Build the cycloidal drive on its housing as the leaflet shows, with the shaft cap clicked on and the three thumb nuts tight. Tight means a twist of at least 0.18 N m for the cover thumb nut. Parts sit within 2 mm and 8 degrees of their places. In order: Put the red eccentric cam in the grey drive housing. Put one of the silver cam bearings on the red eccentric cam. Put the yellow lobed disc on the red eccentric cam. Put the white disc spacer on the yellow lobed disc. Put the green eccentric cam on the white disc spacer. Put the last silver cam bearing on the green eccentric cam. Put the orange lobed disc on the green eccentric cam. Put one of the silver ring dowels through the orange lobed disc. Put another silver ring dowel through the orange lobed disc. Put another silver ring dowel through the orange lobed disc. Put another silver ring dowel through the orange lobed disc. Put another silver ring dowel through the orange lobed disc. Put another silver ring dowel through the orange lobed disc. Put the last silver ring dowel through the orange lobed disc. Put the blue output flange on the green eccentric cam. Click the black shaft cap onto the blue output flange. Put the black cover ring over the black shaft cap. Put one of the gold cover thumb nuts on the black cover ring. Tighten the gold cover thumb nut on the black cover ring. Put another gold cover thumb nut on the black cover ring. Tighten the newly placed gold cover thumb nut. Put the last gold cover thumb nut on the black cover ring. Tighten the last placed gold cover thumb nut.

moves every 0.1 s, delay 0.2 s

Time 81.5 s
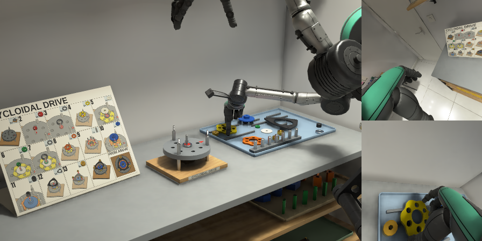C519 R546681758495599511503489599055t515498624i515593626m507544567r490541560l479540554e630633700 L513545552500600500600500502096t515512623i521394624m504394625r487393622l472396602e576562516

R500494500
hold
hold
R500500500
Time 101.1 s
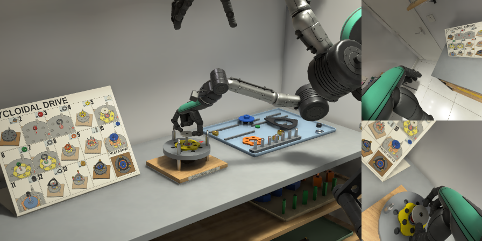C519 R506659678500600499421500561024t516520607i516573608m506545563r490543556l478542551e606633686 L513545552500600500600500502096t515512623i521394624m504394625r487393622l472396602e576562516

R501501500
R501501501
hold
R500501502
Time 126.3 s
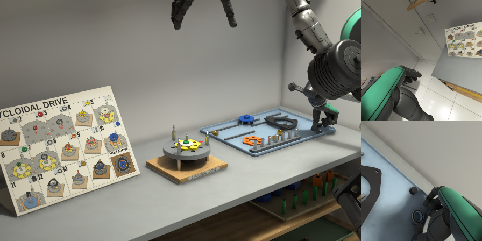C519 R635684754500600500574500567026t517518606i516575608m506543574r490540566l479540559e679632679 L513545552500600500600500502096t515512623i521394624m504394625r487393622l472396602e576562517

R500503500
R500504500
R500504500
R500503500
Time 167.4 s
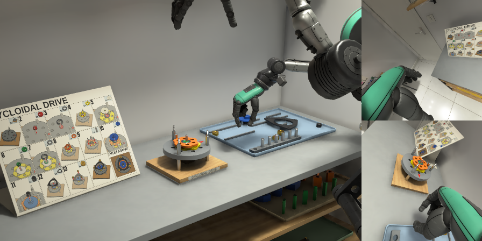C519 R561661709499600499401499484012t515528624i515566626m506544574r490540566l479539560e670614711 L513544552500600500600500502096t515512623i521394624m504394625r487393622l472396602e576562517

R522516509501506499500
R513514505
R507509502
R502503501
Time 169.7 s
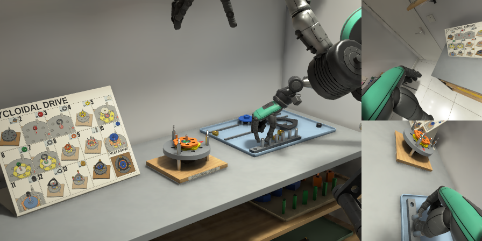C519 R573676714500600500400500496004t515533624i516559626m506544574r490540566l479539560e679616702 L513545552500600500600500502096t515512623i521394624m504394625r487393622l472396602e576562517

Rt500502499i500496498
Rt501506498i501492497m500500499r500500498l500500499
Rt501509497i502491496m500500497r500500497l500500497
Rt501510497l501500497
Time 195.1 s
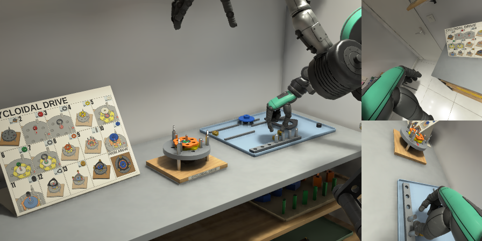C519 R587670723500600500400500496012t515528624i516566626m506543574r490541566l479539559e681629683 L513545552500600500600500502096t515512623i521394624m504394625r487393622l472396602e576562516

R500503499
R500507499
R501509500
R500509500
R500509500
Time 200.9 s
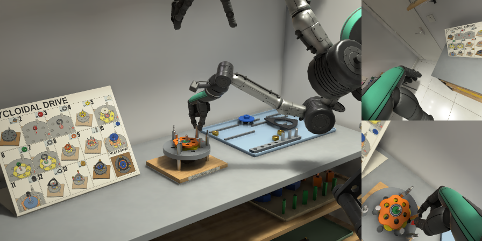C519 R515654685500600500441500580001t516535625i516557625m507545563r490542556l478542551e608639671 L513545552500600500600500502096t515512623i521394624m504394625r487393622l472396602e576562516

R500505500
R500505500
R500505499
R500505499
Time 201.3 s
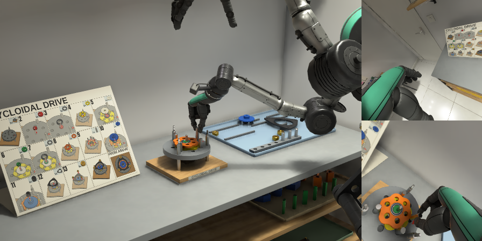C519 R515656685500600500441500580001t516535625i516557625m507545563r490542556l478542551e609639671 L513545552500600500600500502096t515512623i521394624m504394625r487393622l472396602e576562516

R500505500
R500503501
R500502501
R501502502
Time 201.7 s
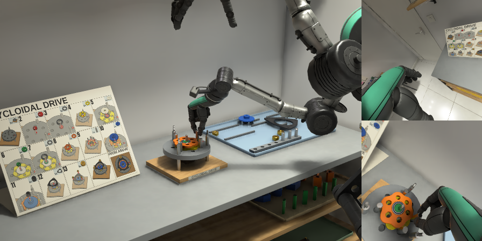C519 R515658685500600500440500580001t516535625i516557625m507545563r490542556l478542551e610639671 L513545552500600500600500502096t515512623i521394624m504394625r487393622l472396602e576562516

R501502501
R500502500
R499503500
R500503500e500499506
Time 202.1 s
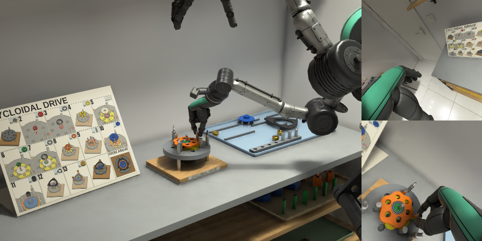C519 R515659685500600500440500580001t516535625i516557625m507545563r490542556l478542551e610640671 L513545552500600500600500502096t515512623i521394624m504394625r487393622l472396602e576562516

R500502500e501499508
R500502500
R500502500
R500502500
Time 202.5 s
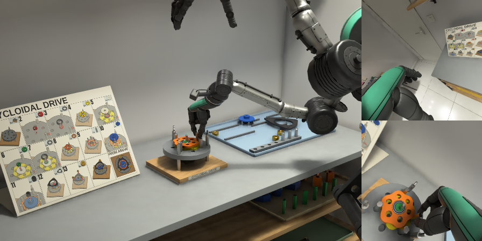C519 R515660685500600500441500580001t516535625i516557625m507545563r490542556l478542551e610639673 L513545552500600500600500502096t515512623i521394624m504394625r487393622l472396602e576562516

hold
hold
hold
Rt501505499i501496499
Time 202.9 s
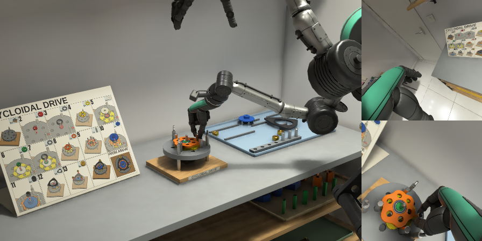C519 R515661685500600500441500580001t516535625i516557625m507545563r490542556l478542551e610640673 L513545552500600500600500502096t515512623i521394624m504394625r487393622l472396602e576562516

Rt500501500i500499500
Rt500499500i500501500
Rt500498500i500501500
Rt500498500i500502500
Rt500497500i499503500
Rt500497500i499504500
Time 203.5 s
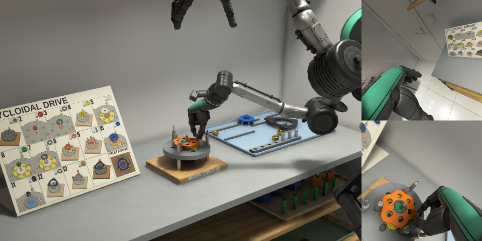C519 R515661685500600500441500580004t515533625i516559626m507545563r490542556l478542551e610640673 L513545552500600500600500502096t515512623i521394624m504394625r487393622l472396602e576562516

Rm500500502r500498503l500500502
Rm500499507r500498506l500499503
Rm500499505r500498506l500498503
Rm499499507r500500503l501498506
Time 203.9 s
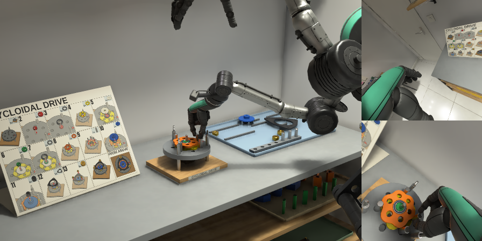C519 R515661685500600500441500580009t515530625i515563626m507545564r490541558l478542552e610640673 L513545552500600500600500502096t515512623i521394624m504394625r487393622l472396602e576562516

Rm499500505r500500502
Rm500500505r500500502l501499504
Rl500500502
Rm500500502r500500502
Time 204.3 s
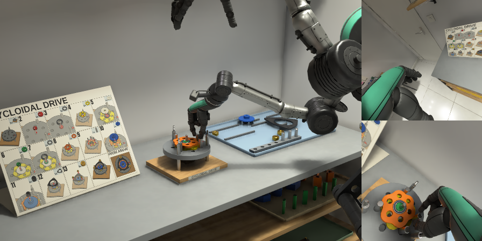C519 R515661685500600500441500580008t515530625i515563626m506543572r490540563l479539558e610640673 L513545552500600500600500502096t515512623i521394624m504394625r487393622l472396602e576562516

Rr500500502l500500501
hold
R501495500t500498500i500502500
R501488501
R506482505500499500500
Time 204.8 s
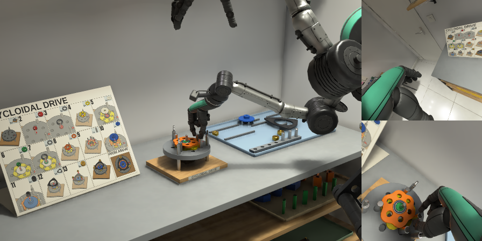C519 R515660685500600500441500580009t515530625i515564626m506543574r490540566l478539560e610639673 L513545552500600500600500502096t515512623i521394624m504394625r487393622l472396602e576562516

R514479513500497500500
R523481522500493500500
R531484530500489500500
R537488535500487499500
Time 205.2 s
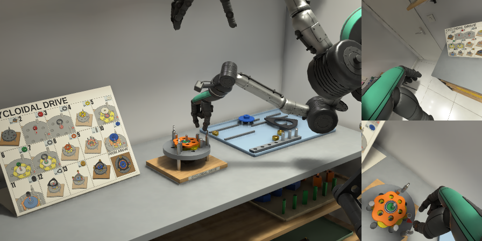C519 R520652690500600500437500577011t515528625i515565626m506544574r490540566l478539560e614640677 L513545552500600500600500502096t515512623i521394624m504394625r487393622l472396602e576562516

R539492537500486499500
R540495536500486500500
R541498534500486500500
R543501531500486500500
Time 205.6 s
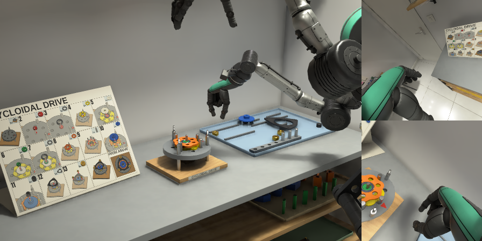C519 R537649705500600500422500563011t515528625i515565626m506544574r490540566l478539560e630641686 L513545553500600500600500502096t515512623i521394624m504394625r487393622l472396602e576562516

R546504528500487499500
R548508524500487499500
R548512521501486500500
R549515518501486500500
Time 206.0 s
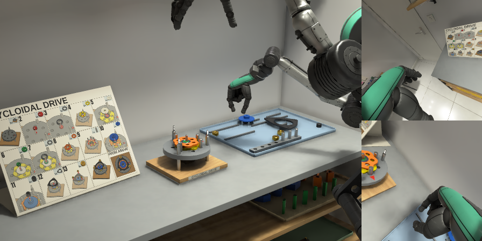C519 R556650717500600500411500546011t515528625i515565626m506544574r490540566l478539560e651639689 L513545552500600500600500502096t515512623i521394624m504394625r487393622l472396602e576562516

R549517514500486499500
R548520512500487499500
R547521512500487499500
R543522510500487499500e536482491
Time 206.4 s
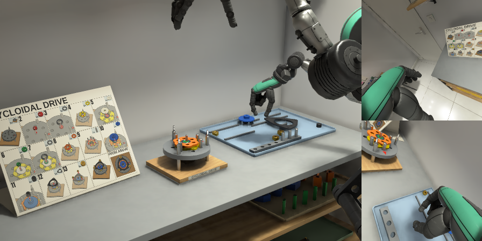C519 R577657724500600500404500527011t515528625i515565626m506544574r490540566l478539560e671635683 L513545552500600500600500502096t515512623i521394624m504394625r487393622l472396602e576562516

R536522509500488500500e533478498
R526521507500492500500e523483499
R515518504
R506513501
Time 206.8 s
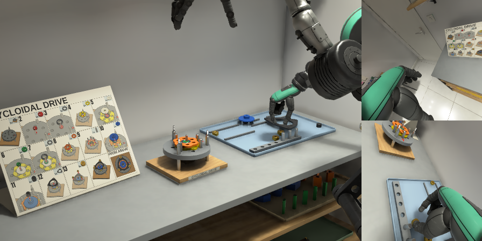C519 R593666728500600500401500511011t515528625i515565626m506544574r490540566l478539560e684628680 L513545552500600500600500502096t515512623i521394624m504394625r487393622l472396602e576562517

R502507500
R500502500500499500500
hold
R500499500
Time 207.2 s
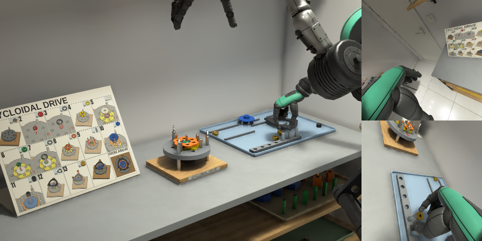C519 R594670728500600500400500510011t515528625i515565626m506544574r490540566l478539560e685627679 L513545552500600500600500502096t515512623i521394624m504394625r487393622l472396602e576562517

hold
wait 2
R500503500e501498502
R500507500e503495504
R500509500e504494505
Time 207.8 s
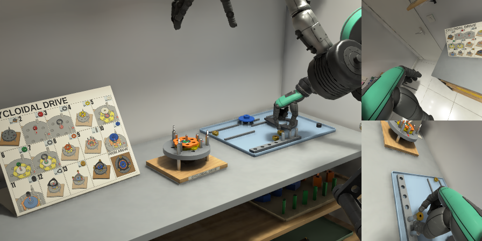C519 R594670728500600500400500510011t515528625i515565626m506544574r490540566l478539560e685627679 L513545552500600500600500502096t515512623i521394624m504394625r487393622l472396602e576562517

R500509500e504495504
R501509500e502497502
R500508499
R500505500
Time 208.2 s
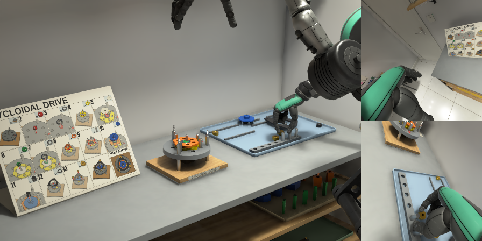C519 R594674728500600500400500510011t515528625i515565626m506544574r490540566l478539560e687625681 L513545552500600500600500502096t515512623i521394624m504394625r487393622l472396602e576562516

R500502500
hold
hold
Rt500507500i501494500
hold
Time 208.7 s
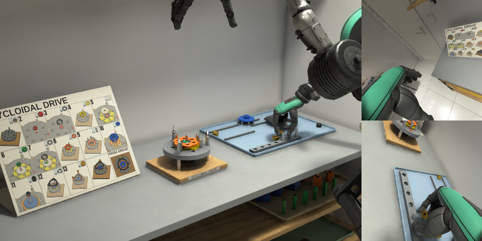C519 R594676728500600500400500509011t515528625i515565626m506544574r490540566l478539560e687625680 L513545552500600500600500502096t515512623i521394624m504394625r487393622l472396602e576562516

Rt500507500i501493500
Rt500506500i500493500
Rt500506500i500495500
Rt500505498i500495498m500500499
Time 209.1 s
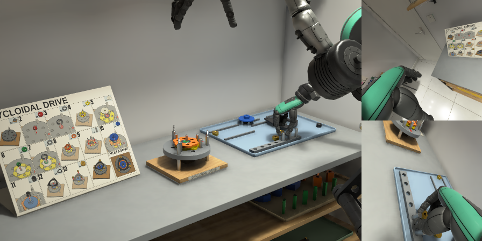C519 R594676728500600500400500510002t515535625i516559626m506544574r490540566l478539560e687625680 L513545552500600500600500502096t515512623i521394624m504394625r487393622l472396602e576562516

Rt501509496i502491496m500500497r500501498l501500497
Rt501509496i502490496r500500497
Rt501511497i502489497m500500497
Rm500500497r500500497l501500497
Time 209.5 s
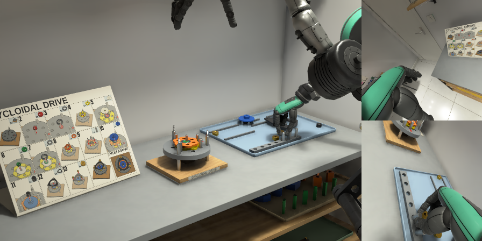C519 R594676728500600500400500510000t515536624i516558626m506544572r490541564l479539558e687625680 L513545552500600500600500502096t515512623i521394624m504394625r487393622l472396602e576562516

Rm500500497r500500497
hold
Rm500500497r500501497l500500498
R500496500
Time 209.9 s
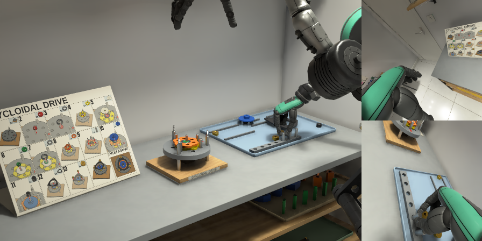C519 R594676728500600500400500510000t515536625i516558626m506544569r490540561l479539555e687625680 L513545552500600500600500502096t515512623i521394624m504394625r487393622l472396602e576562516

R500488500m500500497r500501497l500500498
R495481498
R486478493m500500497r500501498l500501498
R474479488
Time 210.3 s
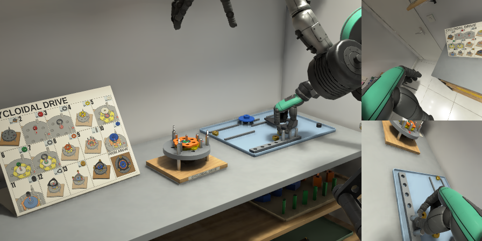C519 R594672728500600500400500510000t515536625i516558626m506544566r490541558l479539553e687625681 L513545552500600500600500502096t515512623i521394624m504394625r487393622l472396602e576562516

R463483483
R455486480i501489496m500501498r499501499l500501499
R451488479
R451489478
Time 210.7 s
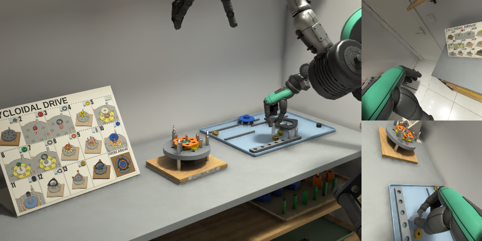C519 R579664721500600500400500510000t515536625i516558626m506544564r490542557l478540551e679628688 L513545552500600500600500502096t515512623i521394624m504394625r487393622l472396602e576562516

R451489478499500500500
R451489478
R451489478
R452490478
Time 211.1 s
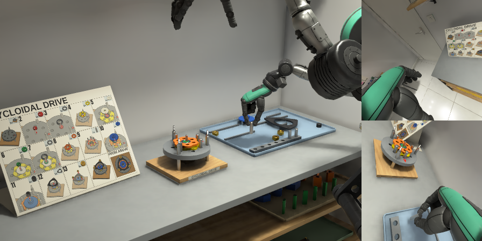C519 R558660712501600500400501510001t515536625i516557626m506545563r489542556l478541551e661631697 L513545552500600500600500502096t515512623i521394624m504394625r487393622l472396602e576562516

R452490478e452504506
R451490478
R451489478
R451490479
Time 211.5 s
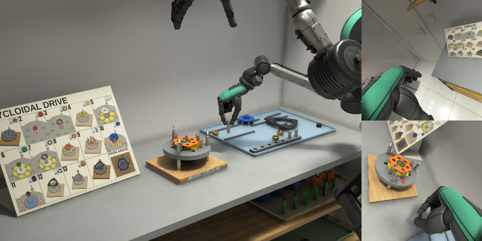C519 R536656703501600500400501509001t515536625i516557626m506545563r489542556l478541551e640632701 L513545553500600500600500502096t515512623i521394624m504394625r487393622l472396602e576562516

R452491479
R456492480500501501500
R461494482
R469498485
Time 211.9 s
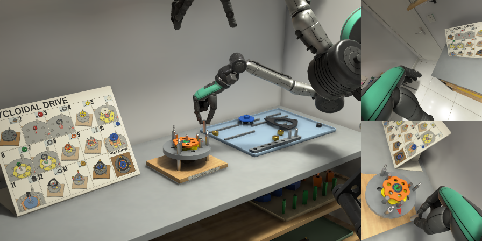C519 R516652694501600500401501510001t515536625i516557626m506545563r489542556l478541551e619630699 L513545552500600500600500502096t515512623i521394624m504394625r487393622l472396602e576562516

R479503489
R488505493
hold
hold
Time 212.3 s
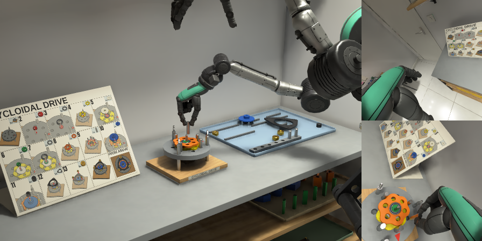C519 R506653689501600500401501510001t515536625i516557626m506545563r489542556l478541551e610629695 L513545552500600500600500502096t515512623i521394624m504394625r487393622l472396602e576562516

hold
R500500500
hold
hold
hold
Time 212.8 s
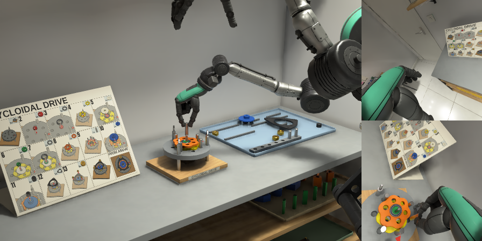C519 R506653689500600500401500510001t515536625i516557626m506545563r489542556l478541551e610629695 L513545552500600500600500502096t515512623i521394624m504394625r487393622l472396602e576562516

R500500500
R500501501
R500502501
R500503501
R500503500
R500504500
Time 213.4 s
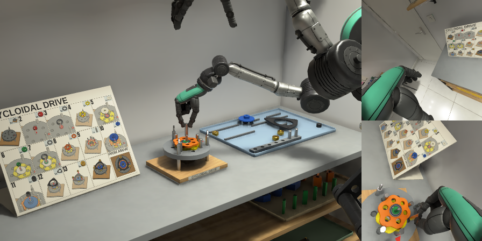C519 R506654690500600500401500510001t515536625i516557626m506545563r489542556l478541551e610629695 L513545552500600500600500502096t515512623i521394624m504394625r487393622l472396602e576562516

R500505500
R501505499
R501505499
R500505500
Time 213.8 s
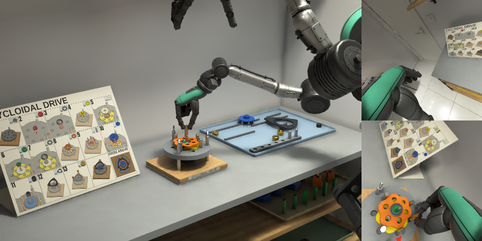C519 R506656690500600500401500510001t515536625i516557626m506545563r489542556l478541551e611630695 L513545552500600500600500502096t515512623i521394624m504394625r487393622l472396602e576562516

R500505500
R500503500
R500502501
R499502502
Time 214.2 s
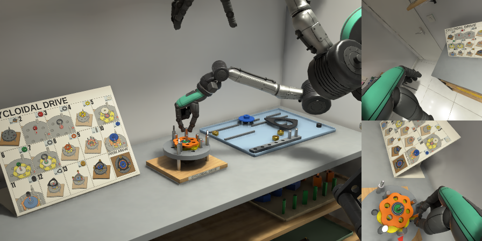C519 R506658689500600500401500510001t515536625i516557626m506545563r489542556l478541551e611630694 L513545552500600500600500502096t515512623i521394624m504394625r487393622l472396602e576562516

R500502501
R500502500
R500503500
R500503500
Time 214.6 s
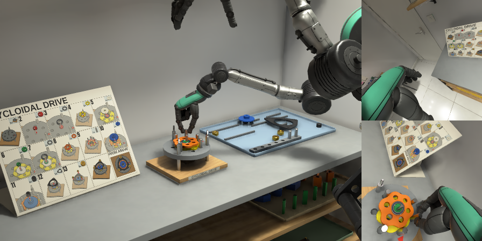C519 R506659690500600500401500510001t515536625i516557626m506545563r489542556l478541551e611630694 L513545552500600500600500502096t515512623i521394624m504394625r487393622l472396602e576562516

R500502499
R500502499
R500502500
R500502500
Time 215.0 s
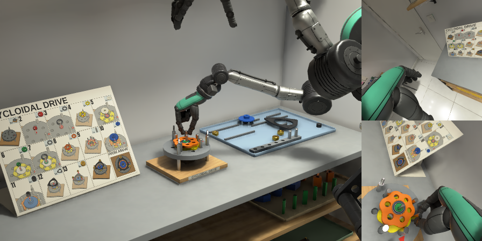C519 R505660690500600500401500510001t515536625i516557626m506545563r489542556l478541551e612631694 L513545552500600500600500502096t515512623i521394624m504394625r487393622l472396602e576562516

R500502500
hold
hold
hold
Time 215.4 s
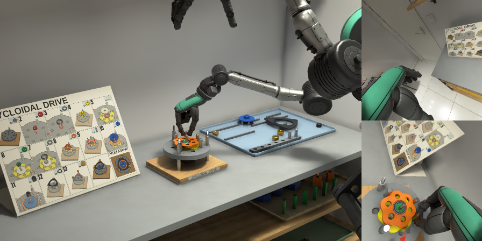C519 R506661690500600500401500510001t515536625i516557626m506545563r489542556l478541551e612631694 L513545552500600500600500502096t515512623i521394624m504394625r487393622l472396602e576562516

Rt500505498i501495498
R500499501t501500500i500499500
Rt500499500i500501500
R500499500t500499500i500502500
Rt500498500i500502500
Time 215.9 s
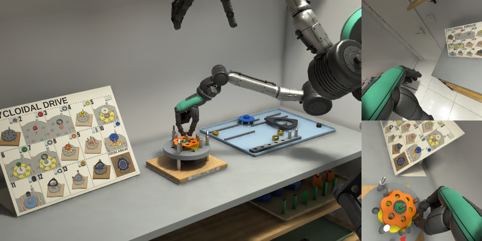C519 R506661690500600500401500510002t515534625i516558626m506545562r489542556l478541551e612631694 L513545552500600500600500502096t515512623i521394624m504394625r487393622l472396602e576562516

Rt500498500i500503500
Rt500495500i499505500m500499504r500500503l500500502
Rt500497499i499504499r500499504l500499503
Ri499502499m500499508r500498507l501498506
